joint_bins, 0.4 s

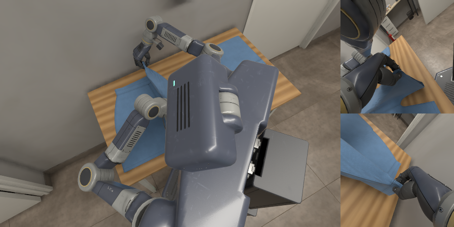R joints 70 68 -67 65 88 -85 -62, 498 -443 929, -6 -6 -100, 64 76 -8, 1, tips 17 41 123, 22 58 126, 3 58 126, -12 48 122, -27 50 109. L joints -12 70 -69 103 90 -72 -22, 158 -183 1034, -9 -10 -99, 64 76 -14, 0, tips 17 -42 123, 21 -56 126, 8 -56 126, -13 -49 121, -28 -50 109. Torso joints 586. Base. Camera 34 163 1794, 23 -39 -89, -92 -38 -7

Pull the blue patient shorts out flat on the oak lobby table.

122 131 126 127 124 128 134 0 128 128 128 128 128 128 128 128 128 128 128 128 128 128 128 140 121 130 132 133 126 118 0 128 128 128 128 128 128 128 128 128 128 128 128 128 128 128 128 128 128 128
